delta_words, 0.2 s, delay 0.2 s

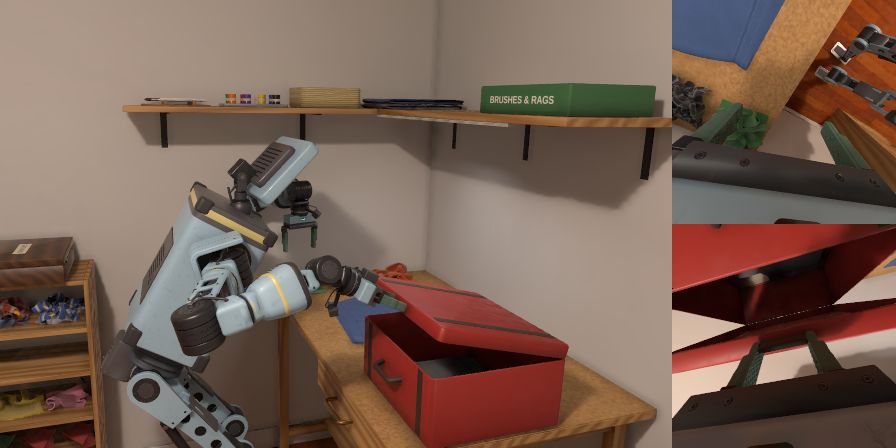R 153 481 1361, 85 44 28, -31 -1 95, 60. L -125 525 2072, 0 100 0, -81 0 -59, 110. Base. Camera 767, 0 21 98, 100 -2 0

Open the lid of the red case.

R right 27 up 65 away 11 close 3 L right 0 B500500500
